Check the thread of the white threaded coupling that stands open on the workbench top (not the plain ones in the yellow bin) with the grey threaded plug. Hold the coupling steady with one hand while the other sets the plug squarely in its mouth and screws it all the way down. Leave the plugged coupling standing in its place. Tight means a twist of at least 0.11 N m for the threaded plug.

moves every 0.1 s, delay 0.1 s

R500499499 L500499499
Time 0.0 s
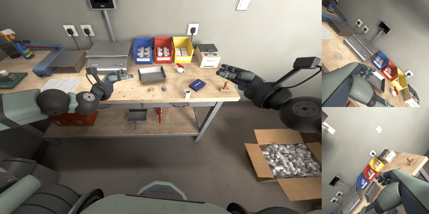C553 R547554326416499555551537578081t513490603i518589604m503590605r489590602e625556239 L464579352579508561560469426081t513510603i518411604m503411605r489410602e385548270

Lm500501500
Li498500500m500516499r500509501
Li496500500m500537488r500536496
Li496500500m501547468r502554473
Li497500500m502536463r502545457
Lm501516473r502521462
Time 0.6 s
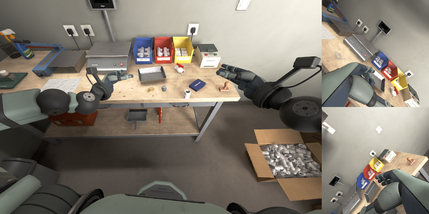C553 R547554326416499555551537578081t513490603i518589604m503590605r489590602e625556239 L464579352579508561560469426065t513510603i514411604m504455585r490457588e385548270

Lm501504488r501504480
Lm500502494
Lm500500496r500500496
R500502498 L500502498m500500497r500499496
R500509498e500509500 L500509498e500510501
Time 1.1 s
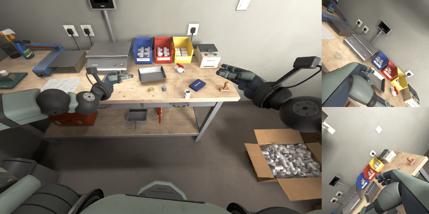C553 R547554326416499555551537578081t513490603i518589604m503590605r489590602e625556239 L464579352579508561560469426061t513511603i513411604m505463563r492467558e385548270

R500518499e500518501 L500518499e500519501
R500525499e500524501 L499525499e500524501
R499525499e500523500 L499525500e500524501
R499524499e500523500 L500524499e500523501
R500518499e499521501 L500518498e501521500
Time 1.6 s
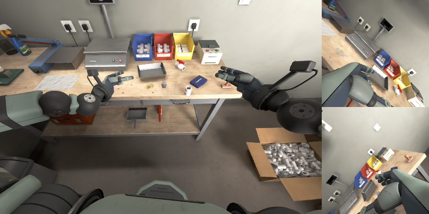C553 R547558325417499555551537578081t513490603i518589604m503590605r489590602e626558238 L465583352579508561560469426061t513511603i513411604m505463563r492466555e385550270

R500511498e499516501 L500511498e501514499
R500502498
L500499499
hold
hold
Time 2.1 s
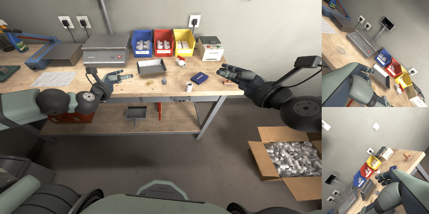C552 R547552327417499555551537578081t513490603i518589604m503590605r489590602e625555240 L464577354579508561560469426061t513511603i513411604m505463563r492466555e385547272

hold
R502503502501499499500t500503501i500497501m500497500r500497500 L502500501501501503500t500497501i500503501
R505507506501499498500t500507501i500493501m500493500r500493500 L506501504501503506500t500493501i500506501
R509512511502498496500t500510501i500490501m500490500r500490500 L510501508502505510500t500490501i500509501
R512516515503498495500t500506500m500489500r500490500 L513502512503506514500t500489500i500510500
R513519517504497494500t500504500i500496500m500495500r500495500 L515503514504507517500t500489500i500510500
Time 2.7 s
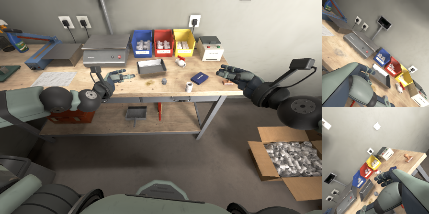C553 R549554327415501553550534580074t513496605i518582606m503583605r490583602e627556237 L466576352580513559560475424051t513504605i513418605m505463563r492466555e388543269

R513520518504497494500t500503500i500499500m500499500r500496500 L517503514504508517500t500495500i500506500
R513520518504497494500t500513501i500494501m500497500 L516503513503508517500t500496500i500504500
R513520518503497493500t500501500i500499500m500498500r500499500 L516503513503508517500t500490500i500510500m500500499r500500499
R512520518503497493500t500504500i500499500r500499500 L516503514504508518500t500499500i500502500r500500501
R511521518504497493500t501518498i500490499m500494499 L516504514504508518500t499500500r500500501
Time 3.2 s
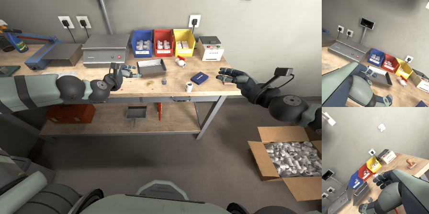C553 R559565339414507550550523583057t513506605i518575606m503576605r490576602e630562238 L478579363581535548552497415034t513493605i513429605m505463563r492466555e399537282

R511521519504497494500t500498500i500501500m500499500 L516505514503508518500t500503500
R510521519504497494500i500502499m500501500 L516505514503508517500m500500501
R509521519504497493500i500505500 L516505513504508517500
R509521519504497493500 L515505513504508517500
R508521518504497493500 L515506514504508517500
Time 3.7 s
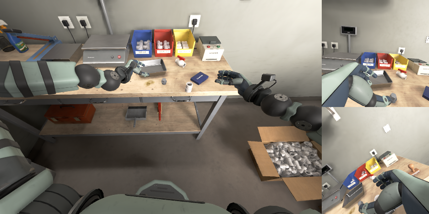C553 R565576349412515546548512587058t513504605i518575605m503575605r490576602e629563243 L486582370573557539536517408034t513493605i513429605m505463562r492466556e410531289

R507522518504497494500 L515507514504508517500
R506523519503497494500 L516508514503508518500
R505523519503497493500 L515508514503508518500
R504523518504497493500 L515509513504507517500
R502523518504497493500 L514510513504507517500r500500499
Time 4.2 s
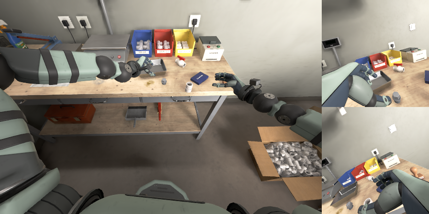C553 R569588359412523542543500590060t513503605i518576606m503576605r490576602e627563252 L494587378557575534515531406034t513493605i513429605m505463563r492466556e424528295

R500523518504497493500 L514511513504508517500
R498523517504497494500 L514512513503508517500
R496524517504497494500 L513514513503508517500
R494525516503497494500 L513515513504508517500
R491523515503498494500 L512516512504507517500
